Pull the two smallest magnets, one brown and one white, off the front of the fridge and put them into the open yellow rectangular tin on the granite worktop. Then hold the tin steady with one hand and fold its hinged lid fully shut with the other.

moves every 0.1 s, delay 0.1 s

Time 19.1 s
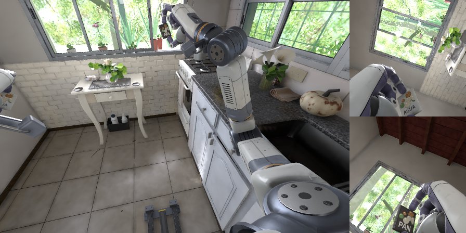C537 R493516385441541570472409530022t516520607i517571608m506545563r490543556l478542551e563594339 L401543323437566541498551414022t517479607i517429608m506455563r490457556l478458551e370535227

B529491430
B531492427
B533494424
B535496422
B538498420
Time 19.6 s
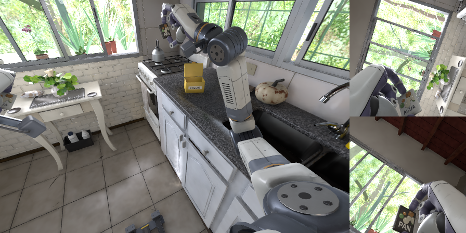C537 R493516385441541570472409530022t515520607i517571608m506545563r490543556l478542551e563594338 L401544323437567541498551414022t517479607i517429608m506455563r490457556l478458551e370535227

B539500419
B540502417
B541505416
B542508416
B542510415
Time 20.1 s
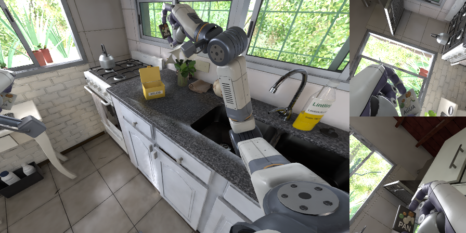C537 R493516385441541570472409530022t515520607i517571608m506545563r490543556l478542551e563594338 L401544323437567541498551414022t517479607i517429608m506455563r490457556l478458551e370535227

B540513416
B539516415
B538518415
B535520417
B533521418
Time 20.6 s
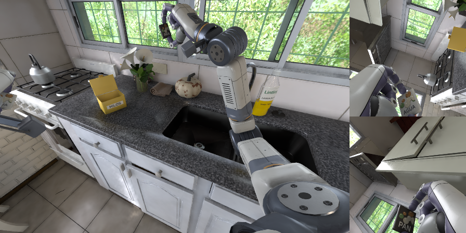C537 R493516385441541570472409530022t515520607i517571608m506545563r490543556l478542551e563594338 L401544323437567541498551414022t517479607i517429608m506455563r490457556l478458551e370535227

B530522421
B526523423
B524523424
B522523427
B519523430
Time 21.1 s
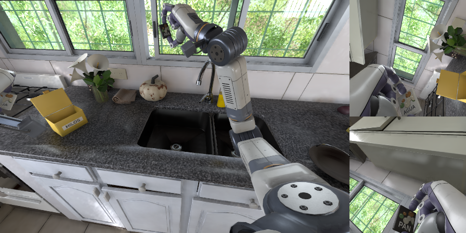C537 R493516385441541570472409530022t515520607i517571608m506545563r490543556l478542551e563594338 L401544323437567541498551414022t517479607i517429608m506455563r490457556l478458551e370535227

B515521434
B513520437
B511519441
B509517446
Rt500508498 Lt499490497i502510497 B507515449
